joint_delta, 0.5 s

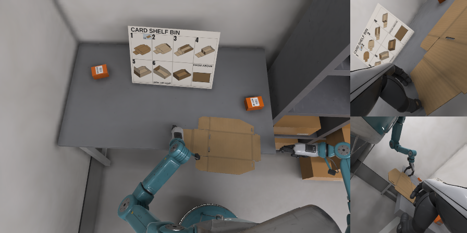R joints 26 42 -18 85 102 -77 -77, 451 -237 41, 5 37 -93, 13 92 38, 27, tips 16 18 107, 16 77 107, 6 44 75. L joints 20 35 -29 116 6 -83 37, 478 276 16, 2 19 -98, -100 -7 -3, 49, tips 16 -15 124, 21 -79 126, 4 -79 125. Torso joints 314. Base. Camera 141 238 1167, 37 4 -93, 9 -100 -1

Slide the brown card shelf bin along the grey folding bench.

Rt500500500i500500500m500499499 L491408445533389403571502t501502500i500499499m500500500 B500500500
